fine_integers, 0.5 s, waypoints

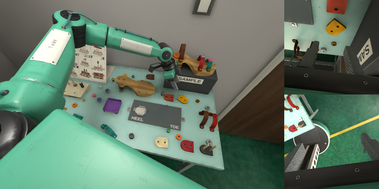R 496 -414 522, 0 0 -100, 0 -100 0, 110. L 637 85 133, 8 -46 -89, 98 17 -1, 48. Base. Head 27 52. Camera 123 33 663, 55 28 -79, 46 -89 0
49568,-41434,52150,-31406,-6,33,11000,63724,8529,13342,17604,21014,-4402,4848,0,0,0,4730,9073

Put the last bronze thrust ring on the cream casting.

49545,-41489,52112,-31400,-6,32,11000,68464,-5949,7497,16664,21542,-4159,4848,21,14,4,4717,9071
